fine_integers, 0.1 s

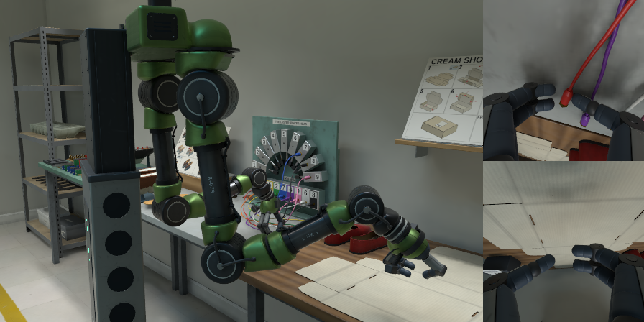R 516 -440 124, 55 20 -81, -35 94 0, 23, tips 0 -20 130, 12 20 130, -12 20 130. L 493 236 5, -2 -33 -94, 91 40 -15, 22, tips 0 20 129, 12 -19 131, -12 -19 130. Base. Camera -255 -1171 564, 40 90 -17, 92 -40 -1
51634,-44009,12399,-4460,24843,1445,2282,0,-2024,12961,1151,1964,13035,-1151,1972,13021,49262,23644,506,15822,24813,-4339,2194,0,1990,12920,1152,-1912,13054,-1151,-1917,13016,0,0,0

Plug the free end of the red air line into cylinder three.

51641,-44000,12393,-4456,24841,1457,2289,0,-2017,12966,1152,2043,13050,-1151,1949,13048,48850,23553,155,15820,24812,-4351,2248,0,1969,12849,1152,-1950,13044,-1152,-1941,13028,-1,-2,-1
